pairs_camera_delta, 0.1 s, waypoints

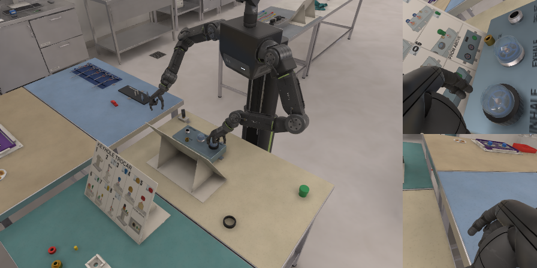R -267 -155 1735, 9 97 21, -99 11 -10, 32, tips 13 8 104, 13 70 105, 5 37 62, -8 34 55, -18 33 50. L 84 45 1570, 1 76 64, 100 -4 4, 72, tips 13 3 104, 20 -81 105, 5 -81 105, -9 -34 56, -18 -33 50. Base. Camera 1154, -2 -76 -64

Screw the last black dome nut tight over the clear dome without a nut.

R: position x=+1 y=+0 z=-1 rotation rx=-0.1 ry=-0.1 rz=+0.1 thumb thumb_x=+0 thumb_y=+0 thumb_z=+0 index index_x=+0 index_y=+1 index_z=+0 middle middle_x=+0 middle_y=+0 middle_z=+0 ring ring_x=+0 ring_y=+0 ring_z=+0 little little_x=+0 little_y=+0 little_z=-1 | L: position x=+47 y=+48 z=-52 rotation rx=+0.0 ry=-7.1 rz=-6.1 grip=-1 thumb thumb_x=+0 thumb_y=+0 thumb_z=+0 index index_x=+0 index_y=+0 index_z=+0 middle middle_x=+0 middle_y=+0 middle_z=+0 ring ring_x=+0 ring_y=-1 ring_z=+0 little little_x=+1 little_y=+0 little_z=-1
